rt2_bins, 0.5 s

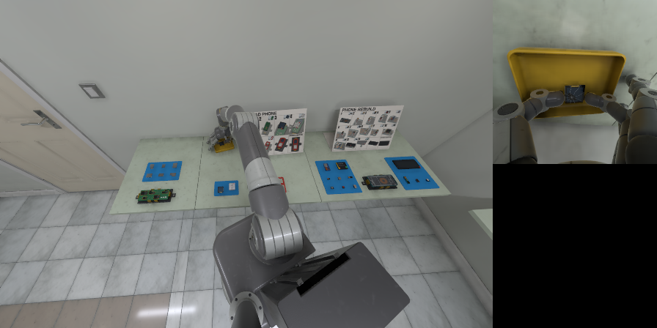R 815 -103 12, 15 13 -98, 16 98 15, 32, tips 0 -29 158, 30 95 176, 0 27 161, -30 95 177. Base. Head -28 55. Camera 4 123 916, 51 -27 -82, -47 -88 0

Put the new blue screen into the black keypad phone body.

0 117 133 168 127 130 126 200 128 130 127 128 145 118 128 128 128 128 146 117 128 128 128 128 128
